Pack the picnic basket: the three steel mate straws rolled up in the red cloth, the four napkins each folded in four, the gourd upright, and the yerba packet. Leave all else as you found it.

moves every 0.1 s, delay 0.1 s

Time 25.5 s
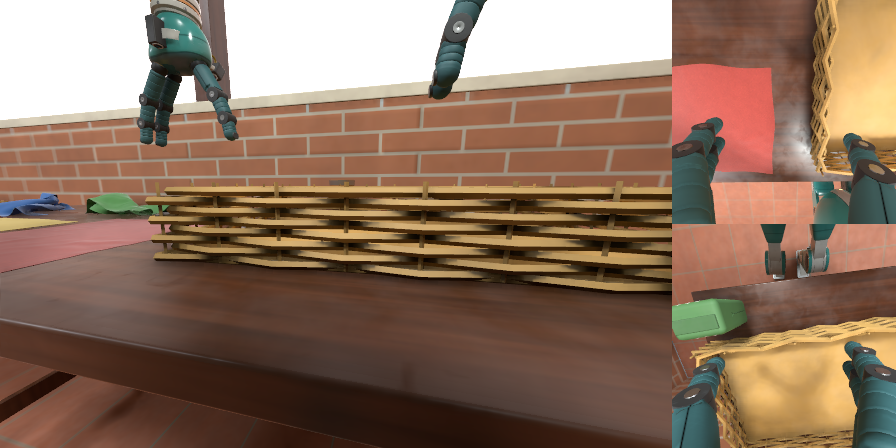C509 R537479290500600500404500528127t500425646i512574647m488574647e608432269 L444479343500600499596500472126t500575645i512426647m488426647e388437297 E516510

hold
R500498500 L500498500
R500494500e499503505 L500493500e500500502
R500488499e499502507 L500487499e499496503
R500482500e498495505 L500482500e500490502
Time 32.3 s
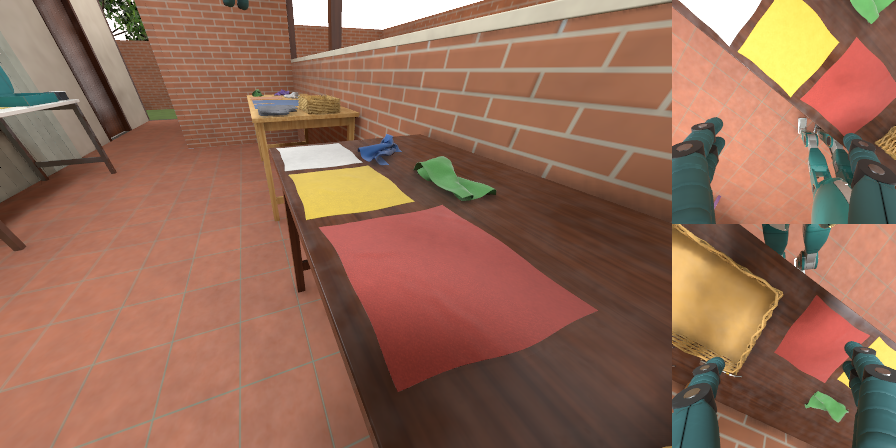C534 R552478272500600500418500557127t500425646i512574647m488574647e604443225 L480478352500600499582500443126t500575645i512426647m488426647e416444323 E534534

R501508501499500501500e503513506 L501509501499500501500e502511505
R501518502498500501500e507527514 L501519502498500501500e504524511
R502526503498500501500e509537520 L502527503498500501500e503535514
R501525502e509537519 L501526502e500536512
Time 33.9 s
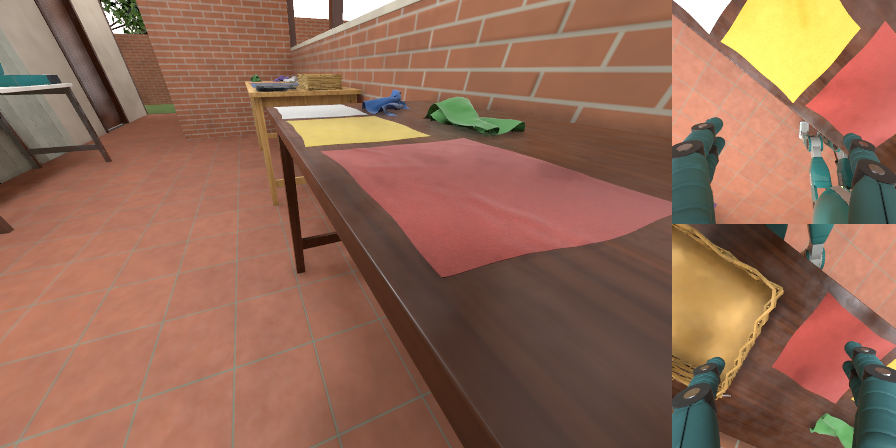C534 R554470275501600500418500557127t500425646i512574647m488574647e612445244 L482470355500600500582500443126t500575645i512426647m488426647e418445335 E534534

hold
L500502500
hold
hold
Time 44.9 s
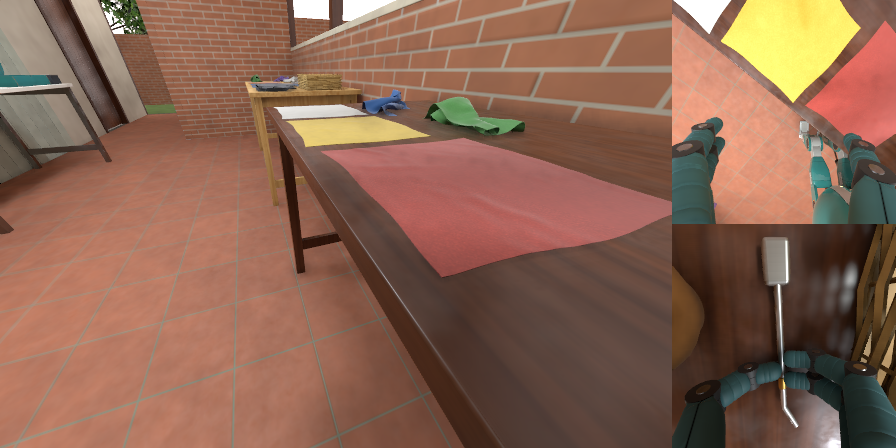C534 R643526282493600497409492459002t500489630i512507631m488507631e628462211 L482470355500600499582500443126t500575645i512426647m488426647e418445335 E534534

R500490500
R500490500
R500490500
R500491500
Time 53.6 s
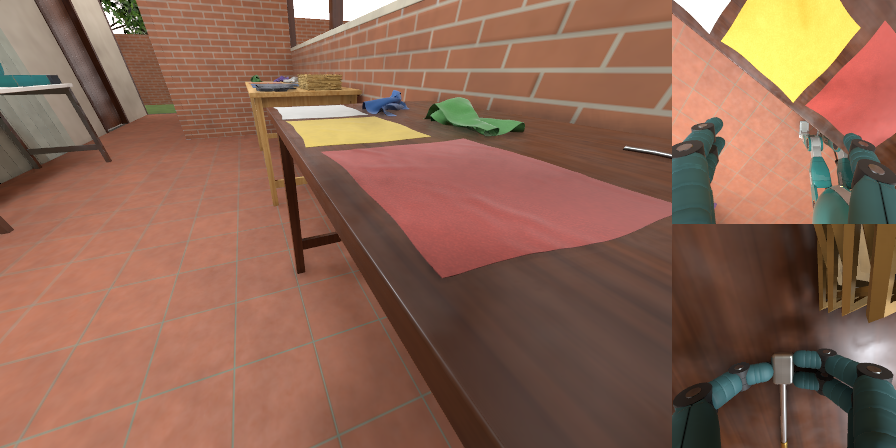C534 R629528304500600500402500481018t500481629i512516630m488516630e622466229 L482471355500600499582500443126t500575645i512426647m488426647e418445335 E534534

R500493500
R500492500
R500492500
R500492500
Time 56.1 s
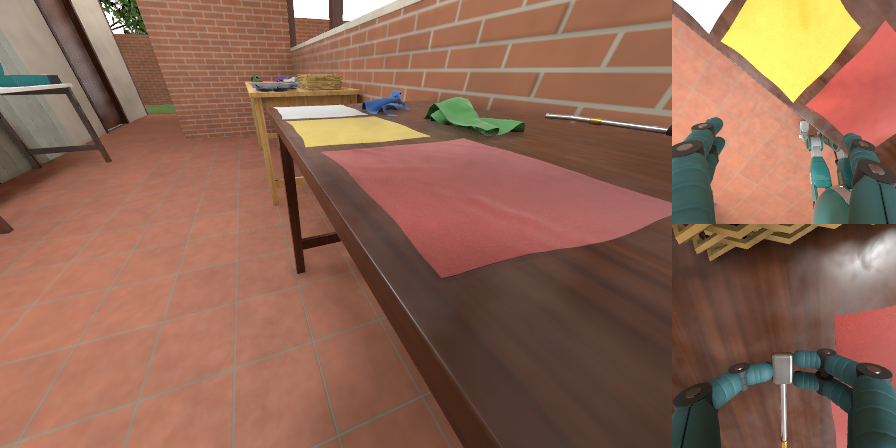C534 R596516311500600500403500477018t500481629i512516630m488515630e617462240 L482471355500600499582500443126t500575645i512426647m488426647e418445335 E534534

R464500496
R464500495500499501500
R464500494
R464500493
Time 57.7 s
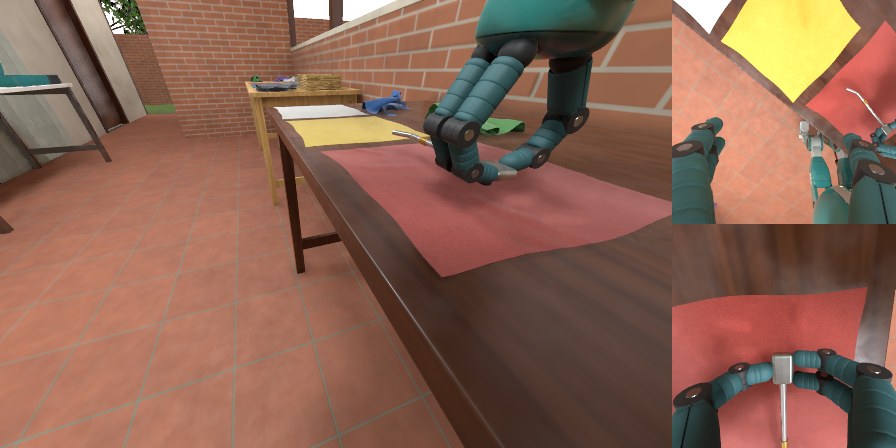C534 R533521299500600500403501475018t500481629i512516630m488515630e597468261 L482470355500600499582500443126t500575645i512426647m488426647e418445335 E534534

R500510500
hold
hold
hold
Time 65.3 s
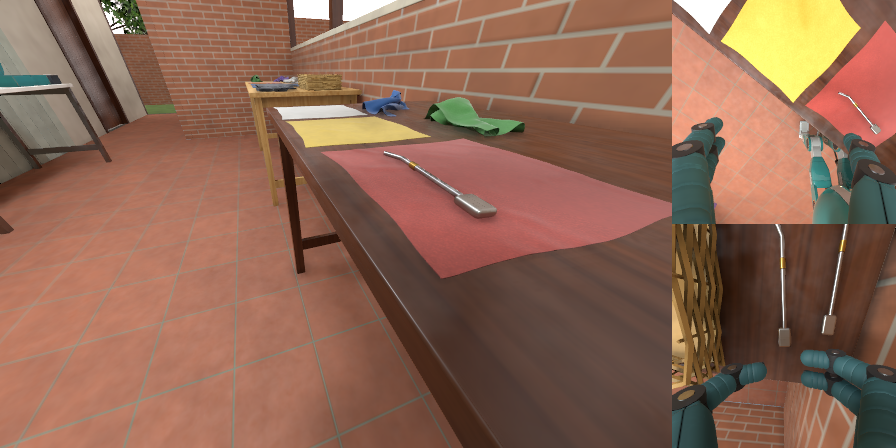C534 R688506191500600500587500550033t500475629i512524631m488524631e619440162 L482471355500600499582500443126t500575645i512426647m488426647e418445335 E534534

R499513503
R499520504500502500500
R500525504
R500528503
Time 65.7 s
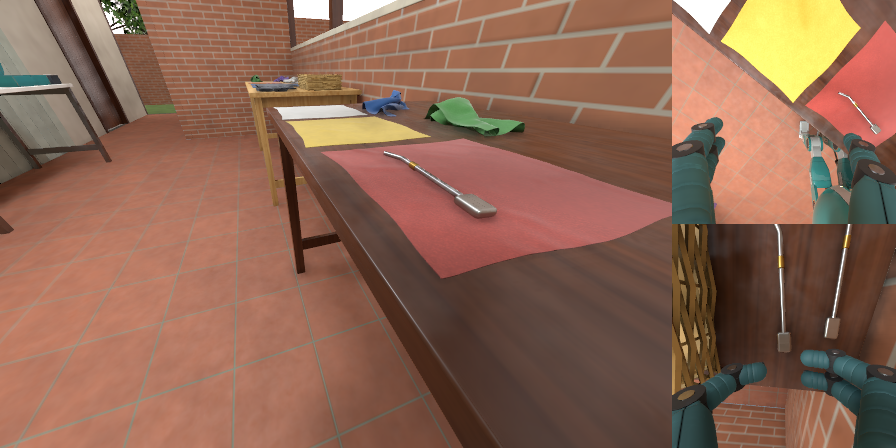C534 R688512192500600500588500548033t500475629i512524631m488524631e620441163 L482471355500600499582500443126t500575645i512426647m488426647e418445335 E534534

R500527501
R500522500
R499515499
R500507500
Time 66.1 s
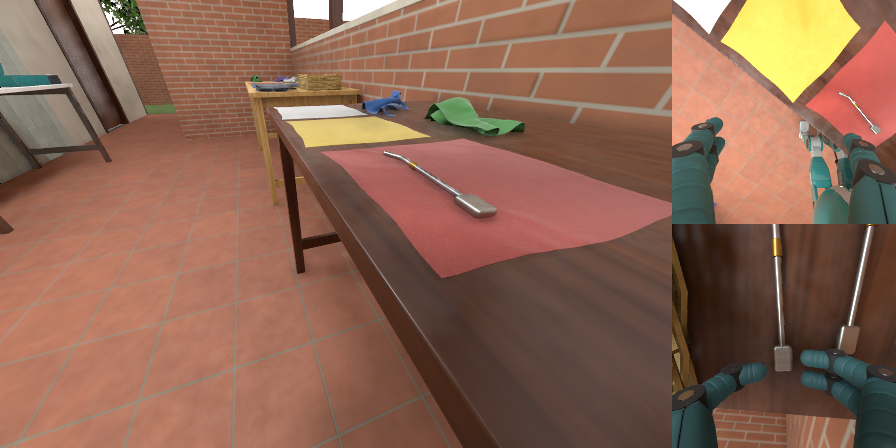C534 R688523193500600500588500548033t500475629i512524631m488524631e621444165 L482471355500600499582500443126t500575645i512426647m488426647e418445335 E534534

hold
R500500500
hold
hold
R500502500
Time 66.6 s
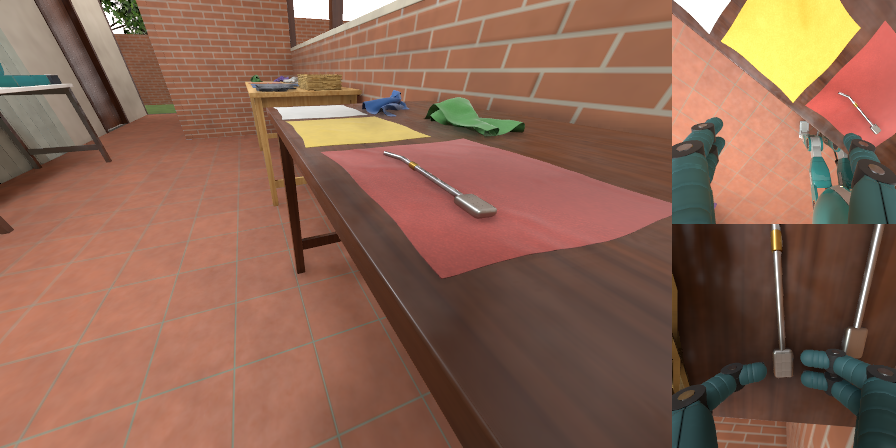C534 R687525192500600500588500548033t500475629i512524631m488524631e621444165 L482471355500600499582500443126t500575645i512426647m488426647e418445335 E534534

R500503500
R500504500
R500503500
R500503500
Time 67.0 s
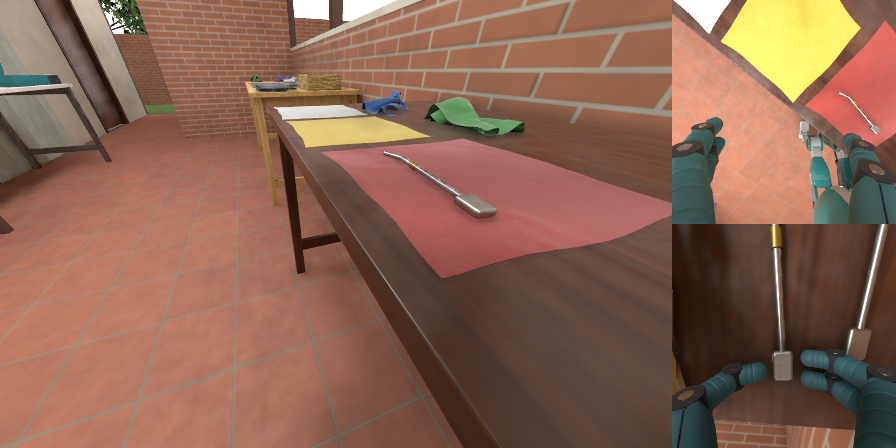C534 R687526192500600500588500548033t500475629i512524631m488524631e622445165 L482471355500600499582500443126t500575645i512426647m488426647e418445335 E534534

R500503500
R500504500
R500504500
R500503500
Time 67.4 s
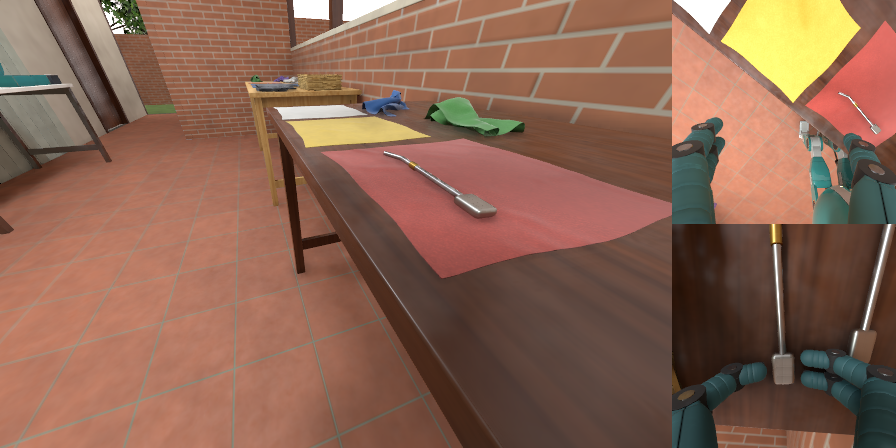C534 R687528192500600500588500548032t500475629i512524631m488524630e622445165 L482471355500600499582500443126t500575645i512426647m488426647e418445335 E534534

R500500500
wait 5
Rt500507500i500495500m500495500
hold
R500501500i500495500m500495500
Ri500495500m500495500
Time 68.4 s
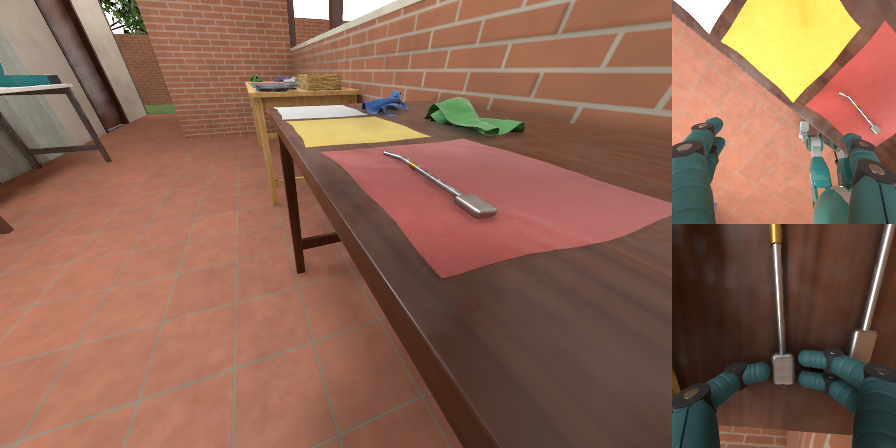C534 R687528192500600500588500548024t500480629i512521630m488521630e622445165 L482471355500600499582500443126t500575645i512426647m488426647e418445335 E534534

Ri500495500m500495500
Rt500497500i500499500m500499500
R500502500t500499499i500499499
Rt500502498i500498498m500499498
R500501500t500504498m500498499
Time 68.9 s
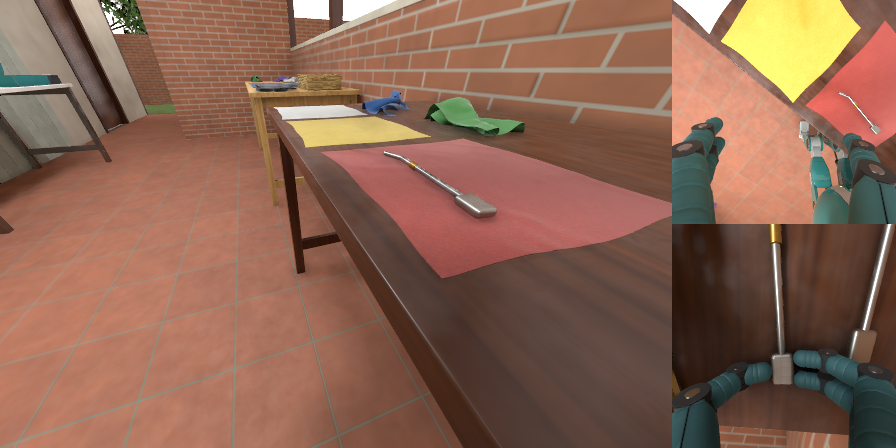C534 R688528192500600500588500548021t500480629i512517630m488517630e622445165 L482471355500600499582500443126t500575645i512426647m488426647e418445335 E534534

hold
Rt500504499i500497500m500497500
Rt500504499
Rm500496499
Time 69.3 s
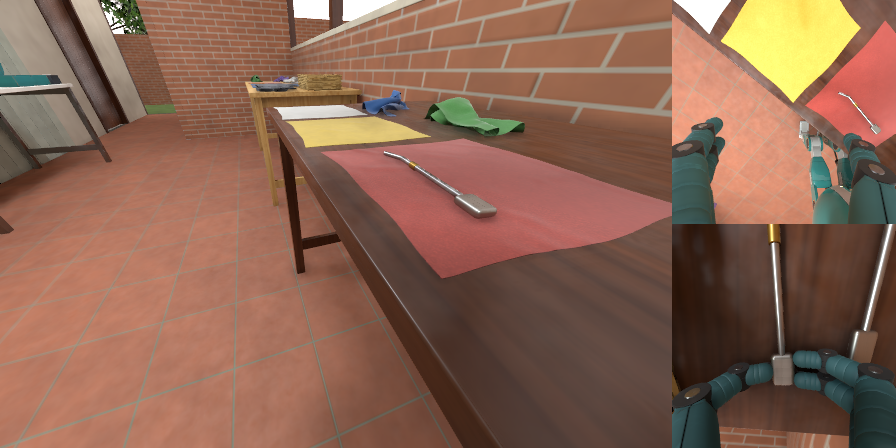C534 R688528192500600500588500548019t500481628i512517630m488517630e622445165 L482471355500600499582500443126t500575645i512426647m488426647e418445335 E534534

Rt500504499i500496499
hold
R500498500m500496499
R500494500
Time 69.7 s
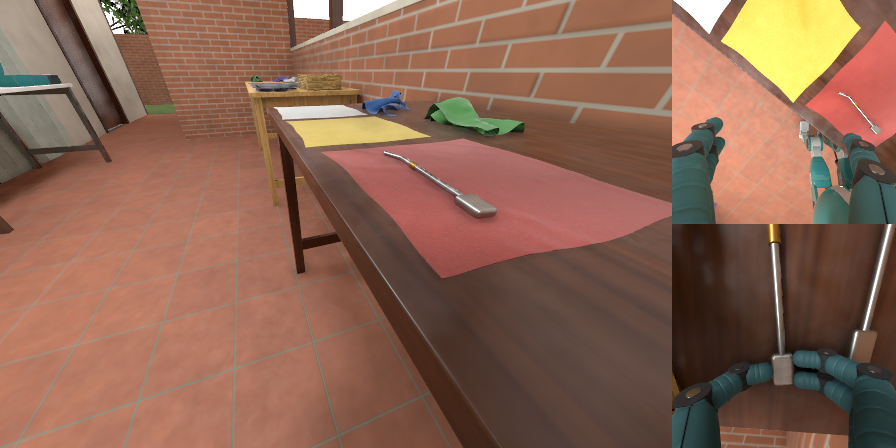C534 R688528192500600500588500548018t500481629i512516630m488516630e622445165 L482471355500600499582500443126t500575645i512426647m488426647e418445335 E534534

R500490500
R500489500
R500489500
R500489500
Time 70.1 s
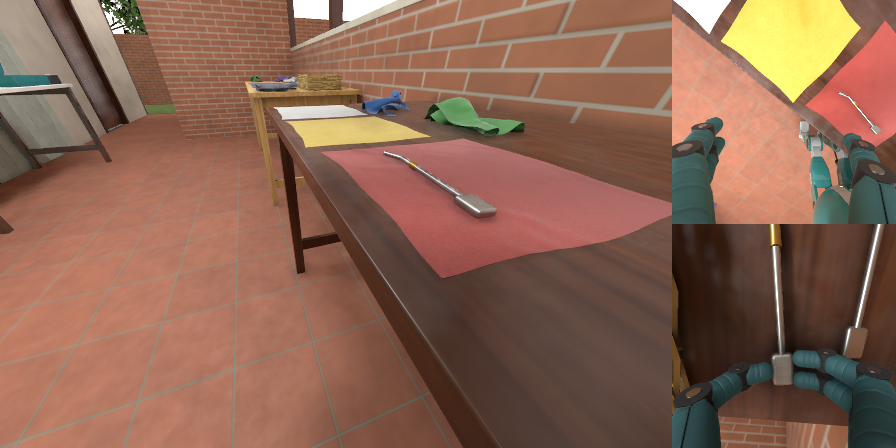C534 R687524192500600500588500548018t500481629i512516631m488516630e621444165 L482471355500600499582500443126t500575645i512426647m488426647e418445335 E534534

R500490499
hold
hold
R500500501
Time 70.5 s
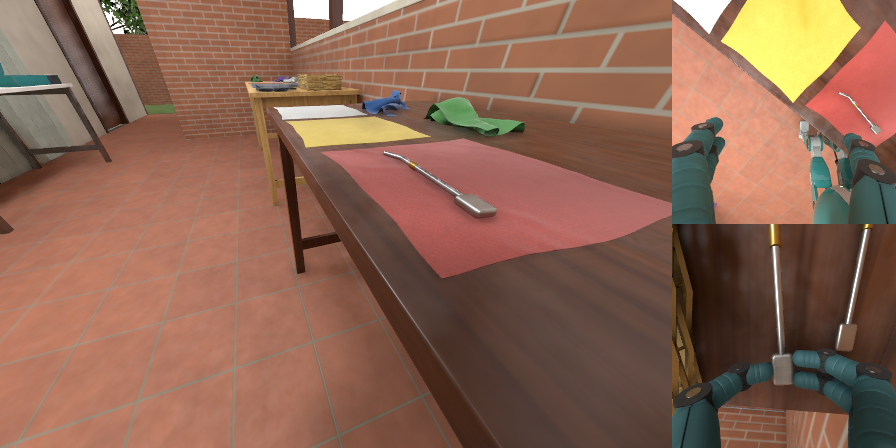C534 R688521192500600500588500548018t500481629i512516631m488516630e621443164 L482471355500600499582500443126t500575645i512426647m488426647e418445335 E534534

hold
R500496500
R499488500
R497477501500499500500
R495466503500498500500
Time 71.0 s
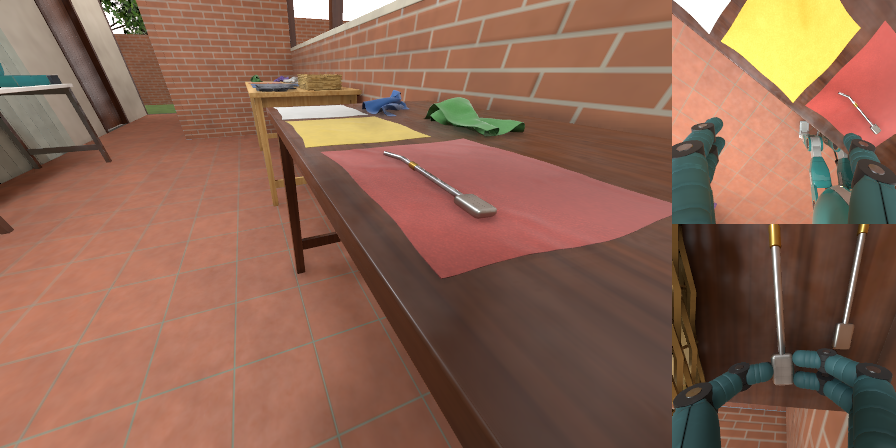C534 R687518192500600500588500548018t500481629i512516631m488516630e620442164 L482471355500600499582500443126t500575645i512426647m488426647e418445335 E534534

R492460506500497500500
R488461510500496500500
R484468514499493500500
R480478519500488500500
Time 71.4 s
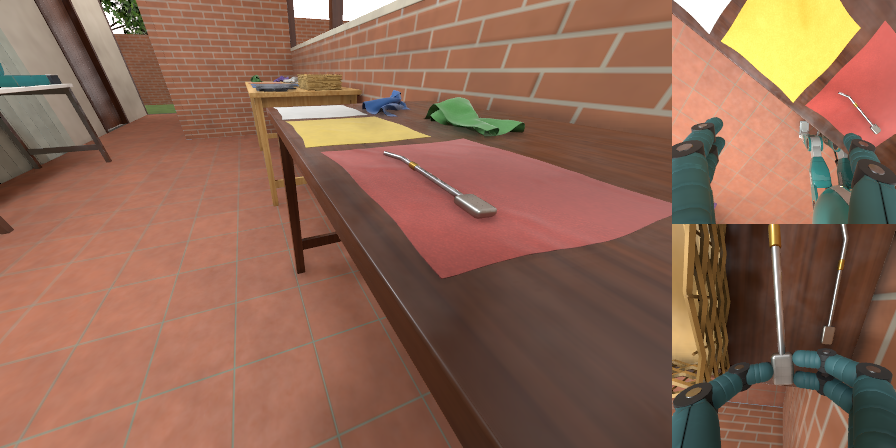C534 R684502195500600500586500552018t500481629i512516631m488516630e617437161 L482471355500600499582500443126t500575645i512426647m488426647e418445335 E534534

R477486524500485500500
R474490529500485501500
R472492532500485501500
R471493533500486500500
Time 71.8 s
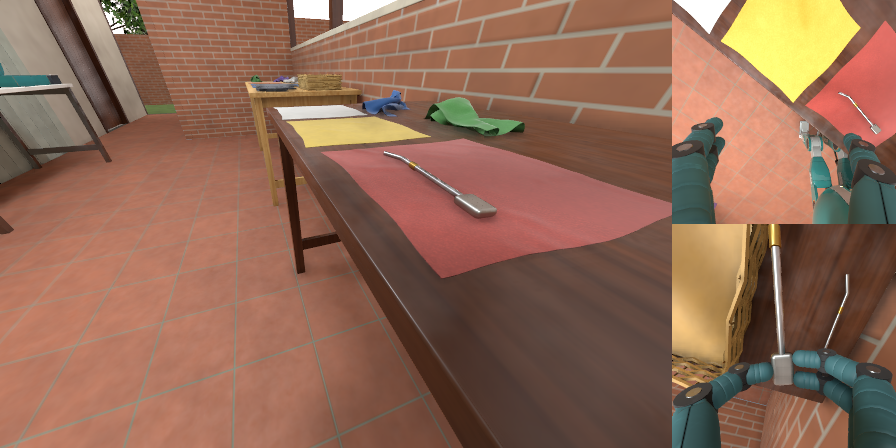C534 R674495206500600500573500568018t500481629i512516631m488516630e615435159 L482471355500600499582500443126t500575645i512426647m488426647e418445335 E534534

R471494533500487500500
R471495534500487501500
R471497534500487501500i500495497
R472498534500486501500
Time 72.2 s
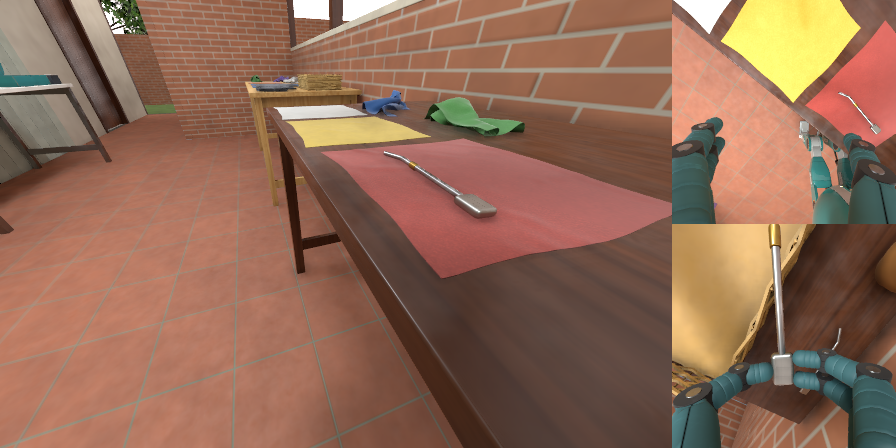C534 R661492220501600500558500582018t500481629i512516631m488516630e616435160 L482471355500600499582500443126t500575645i512426647m488426647e418445335 E534534

R472499534501485500500
R471499533501485500500
R472500533500484501500
R473500534500484501500e511509523
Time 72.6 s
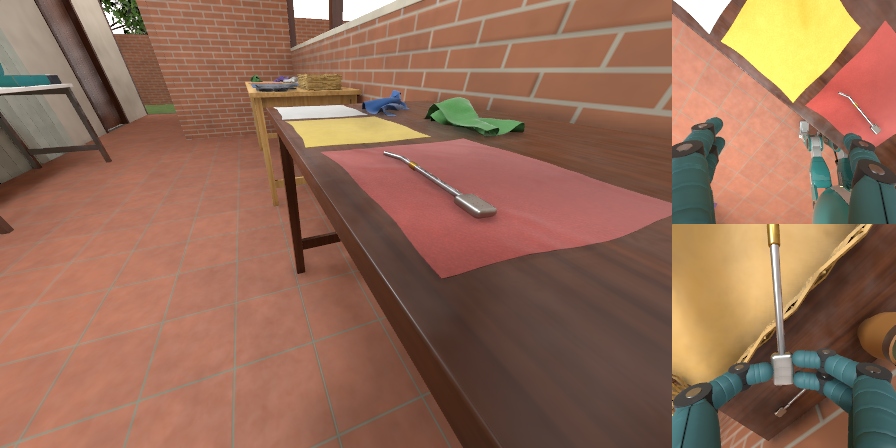C534 R648491235501600500538500593018t500481629i512516630m488516630e620438166 L482471355500600499582500443126t500575645i512426647m488426647e418445335 E534534

R473500535500484500500e511508526
R473500535500483500500e510508527
R473501535500483501500
R474500535500484500500
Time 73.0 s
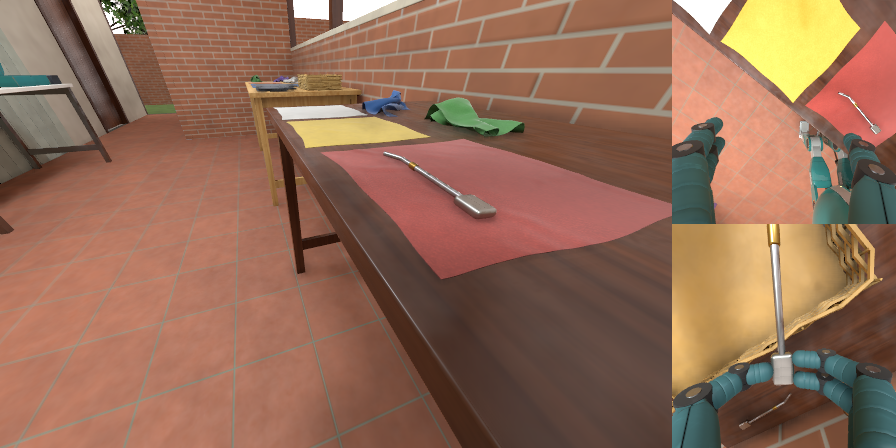C534 R636491251500600500513500599018t500481629i512516630m488516630e625442177 L482471355500600500582500443126t500575645i512426647m488426647e418445335 E534534

R474499536501484500500
R473500536501483500500
R473500535500483500500
R474500534500484500500
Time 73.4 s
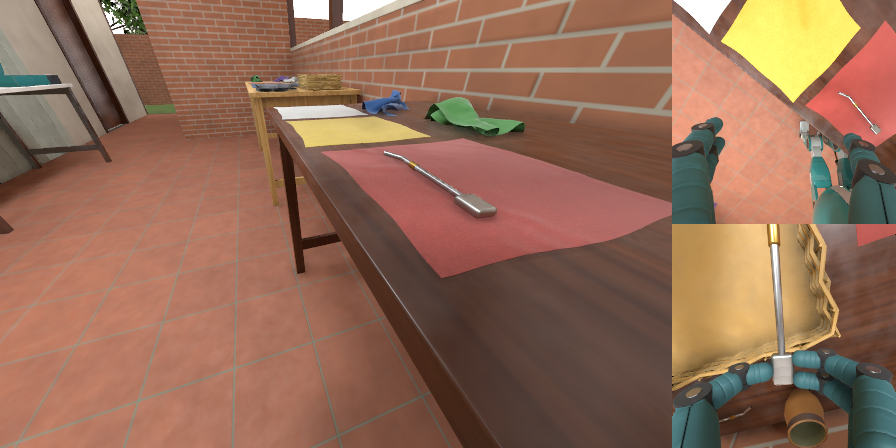C534 R624491266500600500488500599018t500481629i512516630m488516630e628447193 L482471355500600499582500443126t500575645i512426647m488426647e418445335 E534534

R474500534500484500500
R473500533500483500500
R473500532500483500500e494503536
R472500532500484500500e492501535
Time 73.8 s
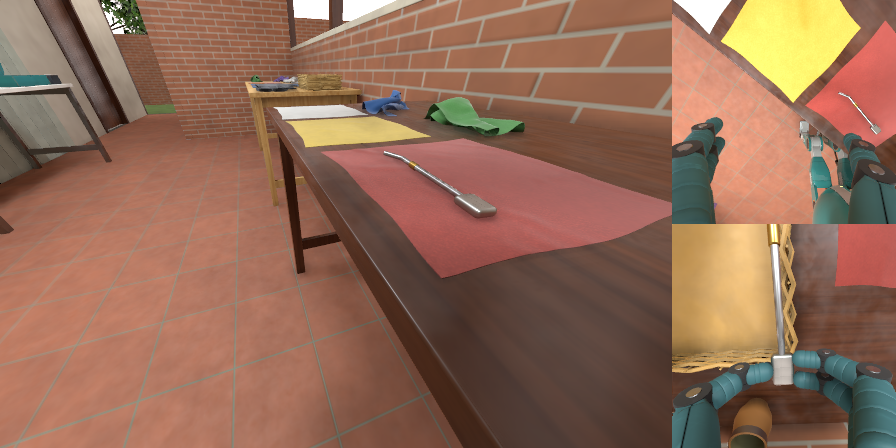C534 R612491281500600500463500593018t500481629i512516630m488516630e627450210 L482471355499600499582500443126t500575645i512426647m488426647e418445335 E534534

R472500531500484500500e490502535
R472500529500484500500e488502535
R471499528501484500500e487497531
R470501526501483500500e486491528
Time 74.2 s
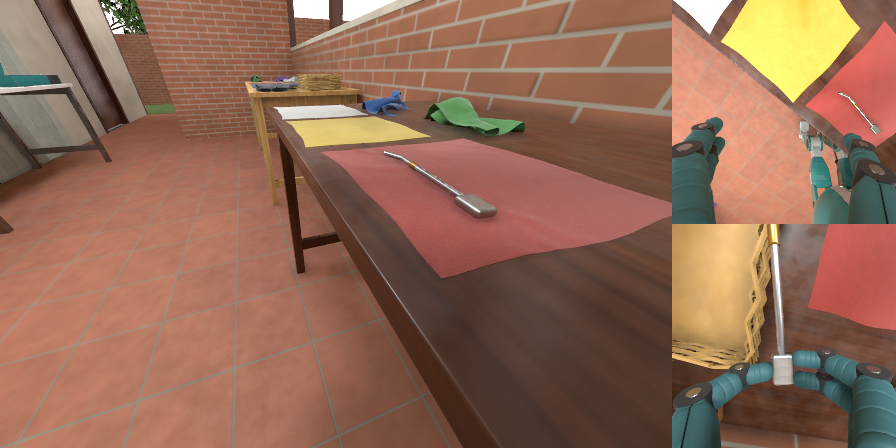C534 R600491295500600500441500581018t500481629i512516630m488516630e623451226 L482470355500600500582500443126t500575645i512426647m488426647e418445335 E534534

R470500525501483500500e485492527
R469501524500484500500e483497529
R467501525500484500500
R465503524500483500500
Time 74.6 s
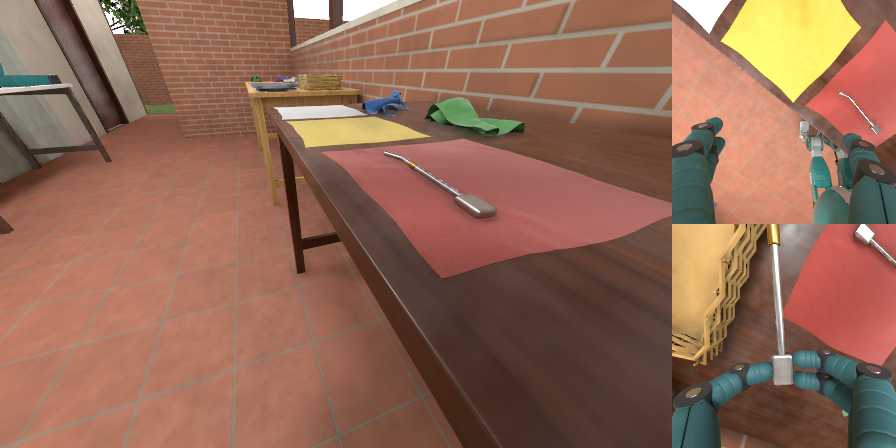C534 R586491306500600500422500563018t500481629i512516630m488516630e616448239 L482471355499600499582500443126t500575645i512426647m488426647e418445335 E534534

R464504523500483500500
R463505523501484500500
R462506522501484500500
R461507521500484500500
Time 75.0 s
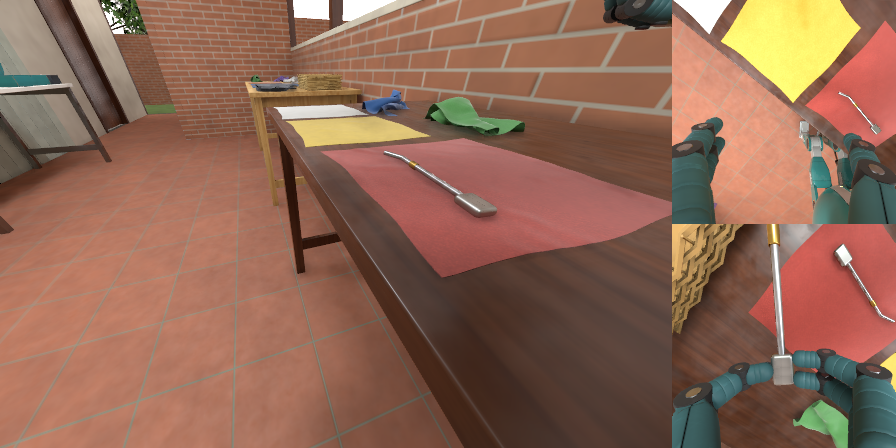C534 R570493317500600500409500541018t500481629i512516630m488516630e606449253 L482470355500600499582500443126t500575645i512426647m488426647e418445335 E534534

R461508520500484500500
R461509518500483500500e471500521
R462509516501483500500
R464510514501484500500
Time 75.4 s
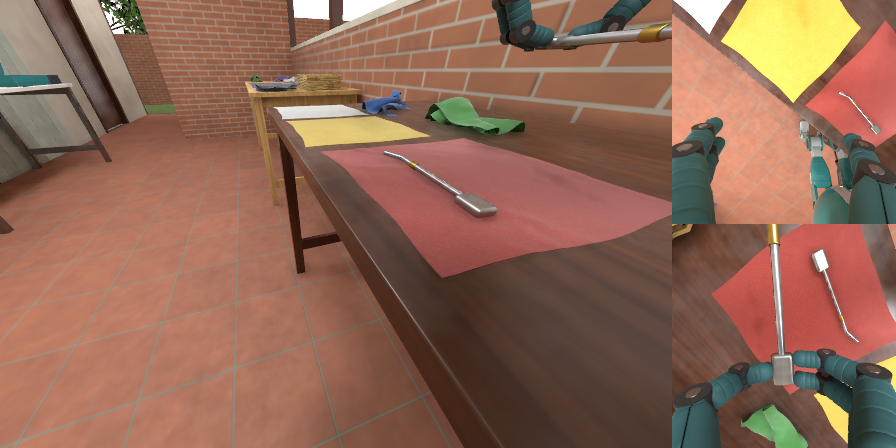C534 R553497326500600500401500516018t500481629i512516630m488516630e593450264 L482471355500600499582500443126t500575645i512426647m488426647e418445335 E534534

R464512512500484500500
R465512509500483500500
R466514507500485500500i500496498m500496498
R467519505500489500500
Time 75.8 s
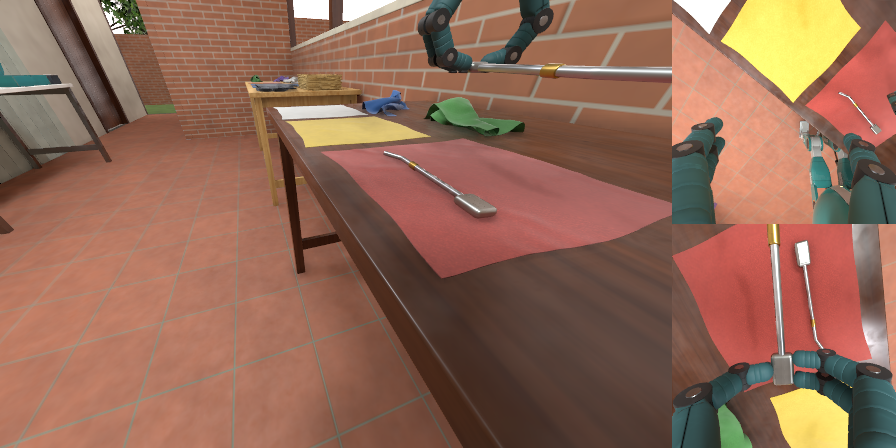C534 R537502331500600500400500491018t500481629i512516630m488516630e580452270 L482471355499600499582500443126t500575645i512426647m488426647e418445335 E534534

R468526503500493500500
R471532501501495500500
R475531500501496501500e485514505
R481526499
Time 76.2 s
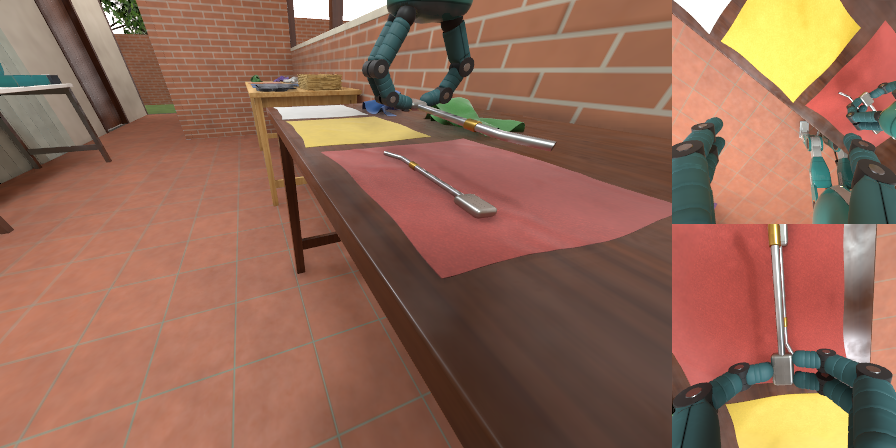C534 R523513332500600500402501478018t500481629i512516630m488516630e570458274 L482471355500600499582500443126t500575645i512426647m488426647e418445335 E534534

R488517499500499500500
R495508499
hold
hold
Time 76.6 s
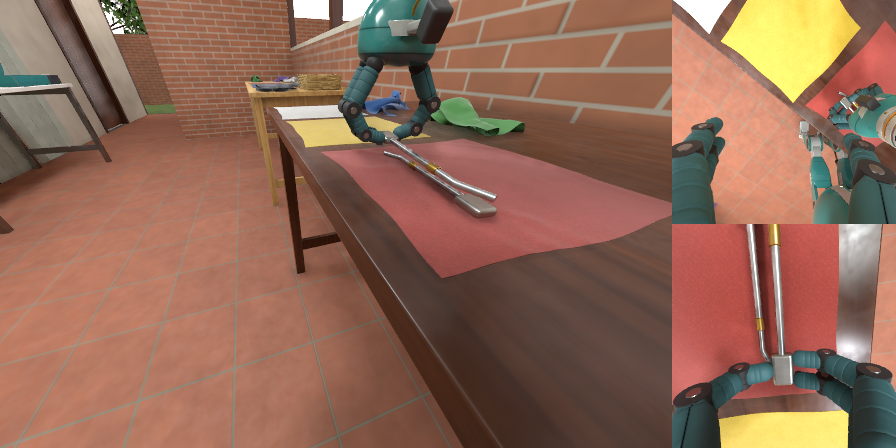C534 R517521332500600500403500476018t500481629i512516630m488516630e566462275 L482471355500600499582500443126t500575645i512426647m488426647e418445335 E534534

R500502500
R500504500
R500506500
R499507500
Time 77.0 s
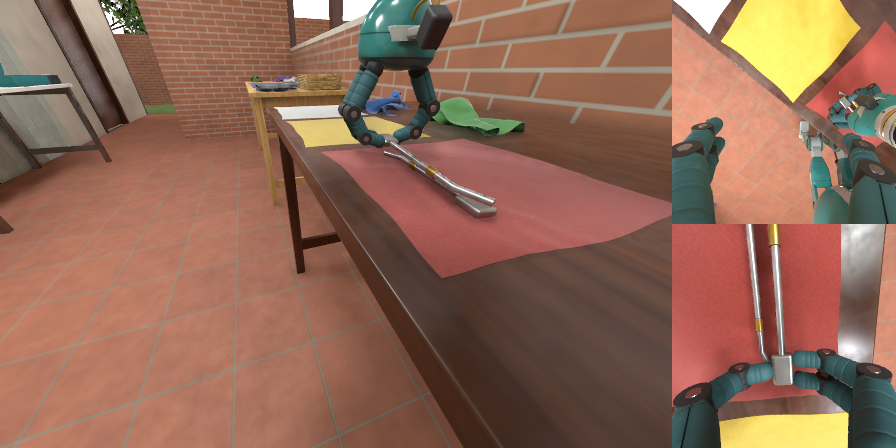C534 R517522332500600500403500476018t500481629i512516630m488516630e566463275 L482471355500600499582500443126t500575645i512426647m488426647e418445335 E534534

R499507500
R500505500
hold
hold
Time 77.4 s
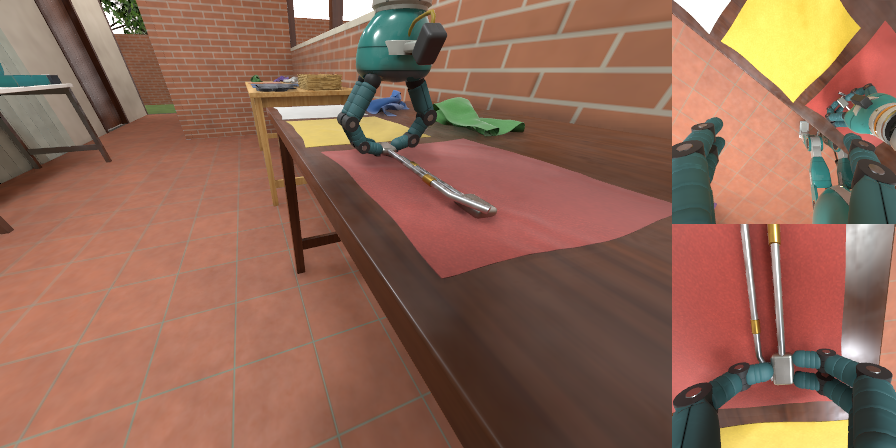C534 R517524332500600500403500476018t500481629i512516630m488516630e566464275 L482471355500600499582500443126t500575645i512426647m488426647e418445335 E534534

hold
Rt500502499i500498499m500498499
Rt500501500i500499500m500499500
Rt500499500i500502500m500502500
Rt500497500i500503500m500503500
Rt500496500i500504500m500504500
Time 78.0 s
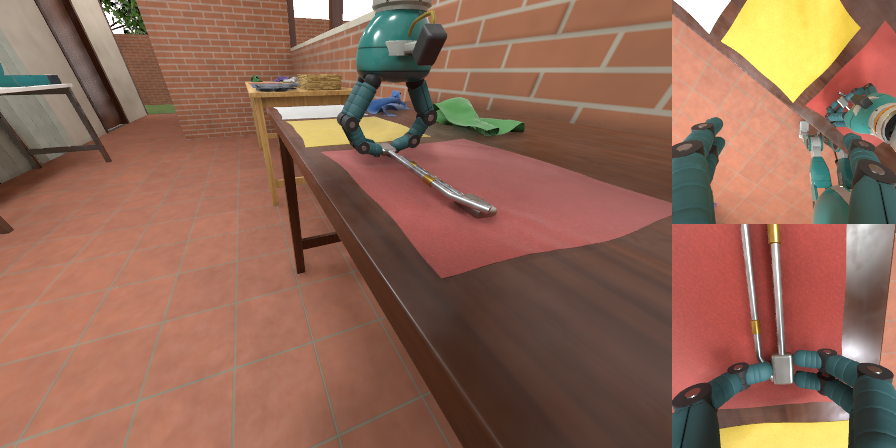C534 R517524332500600500403500476021t500480629i512517631m488517631e566464275 L482471355500600499582500443126t500575645i512426647m488426647e418445335 E534534

Rt500496500i500505500m500505500
Rt500498500
hold
hold
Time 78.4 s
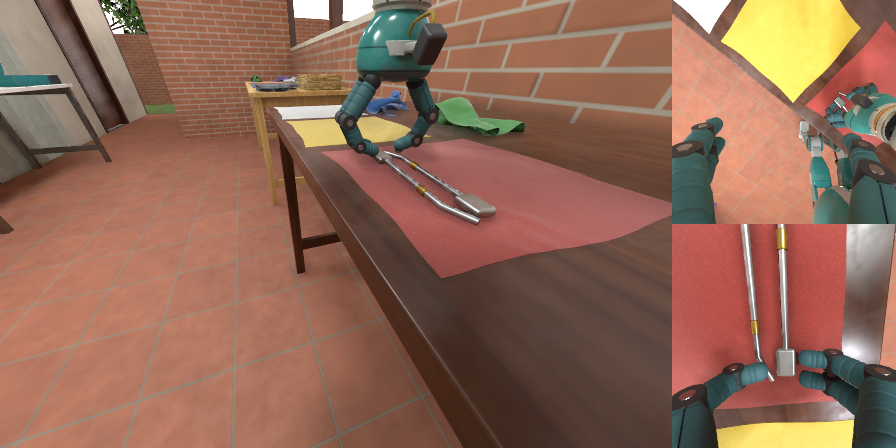C534 R517524332500600500403500476030t500476629i512522631m488522630e566464275 L482471355500600499582500443126t500575645i512426647m488426647e418445335 E534534

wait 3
R500491499
R501480499
R502469498500502500500
R504463496500505500500
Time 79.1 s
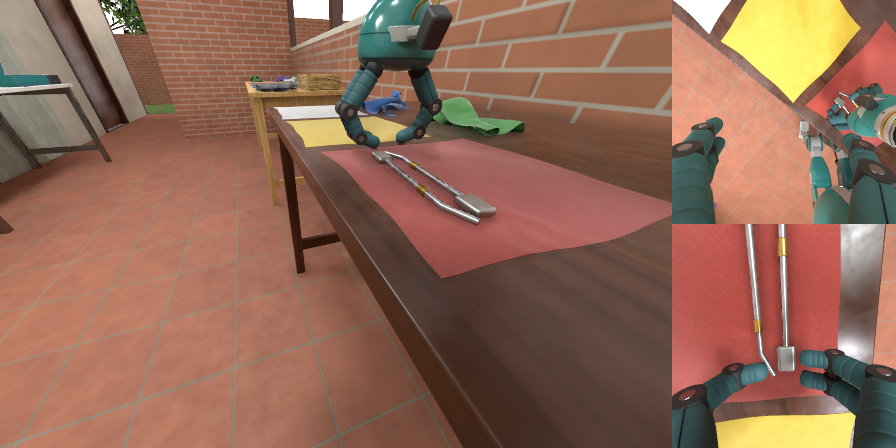C534 R517520332500600500403500476030t500476629i512523631m488523631e567462275 L482471355500600499582500443126t500575645i512426647m488426647e418445335 E534534

R509462494500510500500
R516465491499514500500e518479493
R523469487499514500500
R529472484500514500500
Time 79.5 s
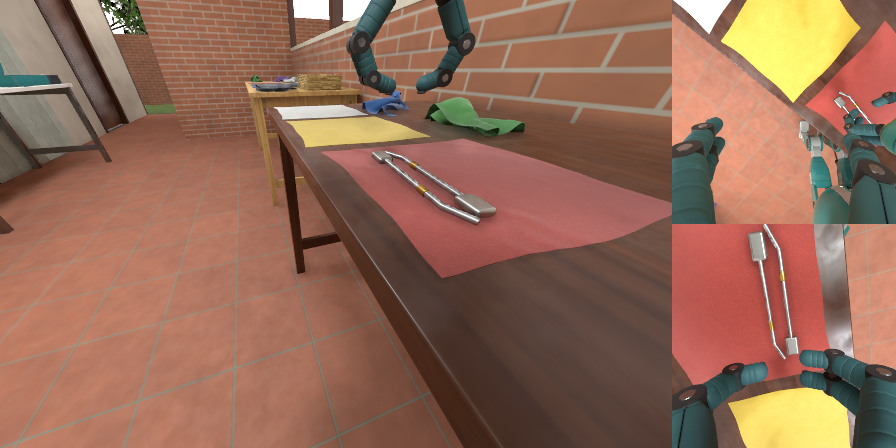C534 R521504329500600500401500490030t500476629i512523631m488523631e572454274 L482471355500600499582500443126t500575645i512426647m488426647e418445335 E534534

R532476482500514500500
R534481481499512500500
R528487484499509500500
R520492489499507500500
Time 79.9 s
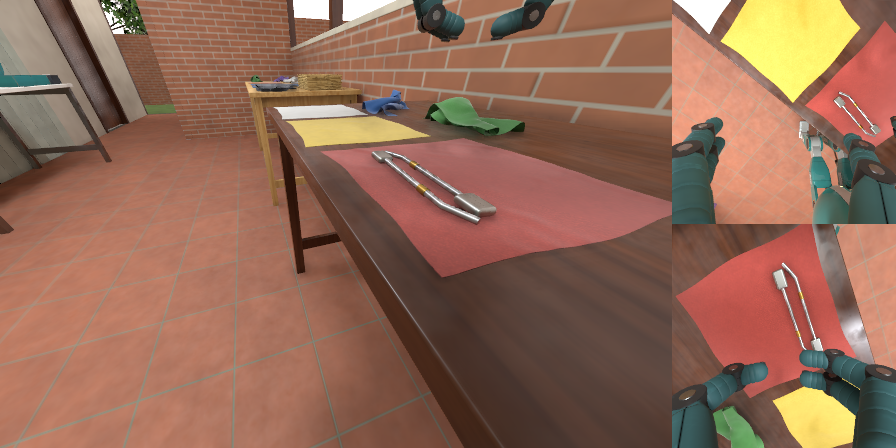C534 R535493322500600500401500510030t500476629i512523631m488523631e586449268 L482470355500600499582500443126t500575645i512426647m488426647e418445335 E534534

R511496495
hold
R500501500500500500500
R499501500
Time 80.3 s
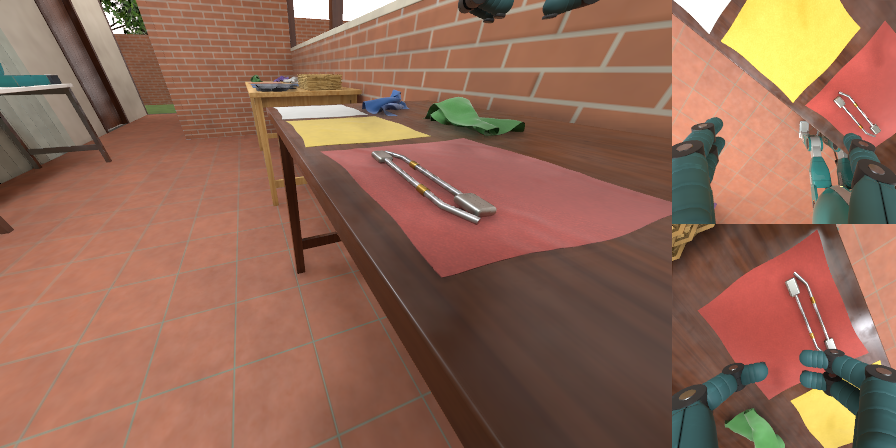C534 R541491319500600500401500516030t500476629i512523631m488523631e590448265 L482470355500600499582500443126t500575645i512426647m488426647e418445335 E534534

hold
hold
Rt500494506i500506506m500506506
Rt500480515i500522515m500522515
Rt500466517i500539516m500539516
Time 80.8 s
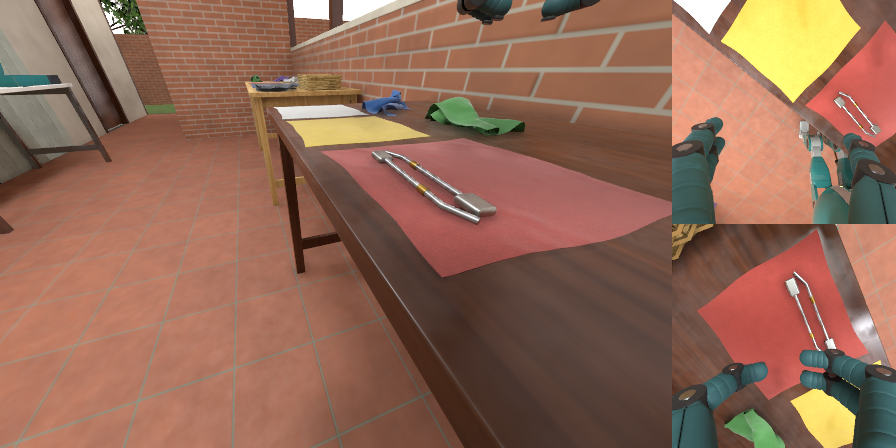C534 R541491319500600500401500516033t500474631i512524632m488524632e590448265 L482470355500600499582500443126t500575645i512426647m488426647e418445335 E534534

Rt500461510i500542509m500542509
Ri500528501m500528501
Rt500483497i500513498m500513498
Rt500492498m500504499
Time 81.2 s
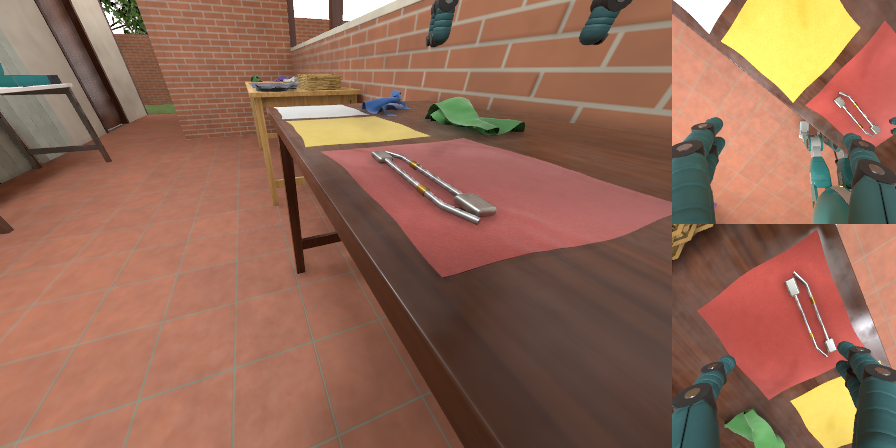C534 R541491319500600500401500516120t500433648i512570648m488570648e590448265 L482470355500600499582500443126t500575645i512426647m488426647e418445335 E534534

hold
R502500499t500501500i500499500m500499500
R508499493500504500500t500502500
R517497487500508500500t500504500i500496500m500496500e518495487
